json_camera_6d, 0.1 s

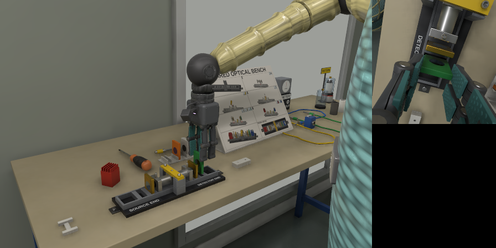R 45 77 848, 0 95 32, -58 -26 77, 39. Camera 433, 0 -95 -32
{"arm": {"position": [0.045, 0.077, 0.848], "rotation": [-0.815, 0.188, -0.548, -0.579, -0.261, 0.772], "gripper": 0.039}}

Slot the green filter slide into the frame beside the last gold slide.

{"arm": {"position": [0.044, 0.077, 0.847], "rotation": [-0.815, 0.189, -0.548, -0.580, -0.262, 0.772], "gripper": 0.031}}
